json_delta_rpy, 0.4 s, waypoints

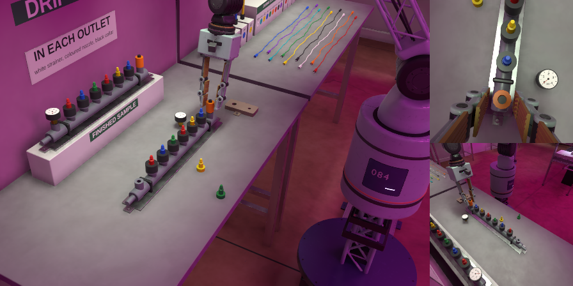R 215 -613 107, 23 0 -97, 0 -100 -1, 42. Base. Camera 1437 -3 919, -73 -35 -59, -46 89 4

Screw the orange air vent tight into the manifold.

{"arm": {"position": {"x": 4.4, "y": 0.7, "z": 0.6}, "rotation": {"roll": -0.1, "pitch": 12.4, "yaw": 0.5}}, "base": {"forward": 0.1, "left": 0.0, "turn_left": 0.0}}
